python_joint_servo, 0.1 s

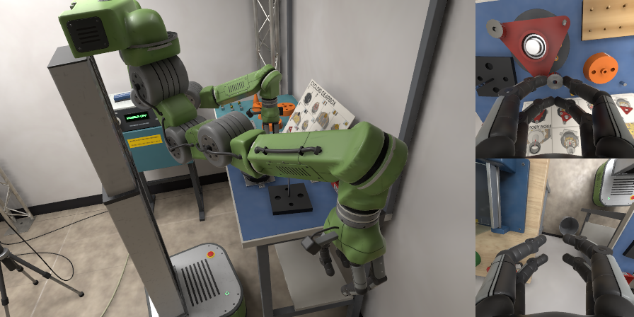R joints 71 32 66 13 121 146 -39, 262 -716 279, 0 0 -100, 0 100 0, 25, tips 18 -20 146, 18 21 146, -18 21 146, -18 -20 147. L joints -31 -7 78 36 128 137 48, 469 -37 151, 0 0 -100, 36 93 0, 20, tips 18 18 146, 18 -18 146, -18 -6 142, -18 6 142. Torso joints 768. Base. Camera 9 -951 759, 27 79 -56, 92 -38 -11
right.servo_j([1.236, 0.560, 1.159, 0.235, 2.120, 2.549, -0.687])
right.gripper.move(0.025)
right.move_thumb(0.018, -0.020, 0.146)
right.move_index(0.018, 0.021, 0.146)
right.move_middle(-0.018, 0.021, 0.146)
right.move_ring(-0.018, -0.020, 0.147)
left.servo_j([-0.539, -0.123, 1.364, 0.632, 2.237, 2.393, 0.836])
left.gripper.move(0.020)
left.move_thumb(0.018, 0.018, 0.146)
left.move_index(0.018, -0.018, 0.146)
left.move_middle(-0.018, -0.006, 0.142)
left.move_ring(-0.018, 0.006, 0.142)
torso.move(0.768)
base.move(0.000, 0.000, 0.000)

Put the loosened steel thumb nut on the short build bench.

right.servo_j([1.236, 0.561, 1.158, 0.234, 2.119, 2.549, -0.687])
right.move_ring(-0.018, -0.020, 0.146)
left.servo_j([-0.540, -0.012, 1.311, 0.520, 2.313, 2.289, 0.439])
left.gripper.move(0.005)
left.move_thumb(0.019, 0.004, 0.141)
left.move_index(0.018, -0.001, 0.140)
left.move_middle(-0.018, 0.000, 0.139)
left.move_ring(-0.018, 0.000, 0.139)
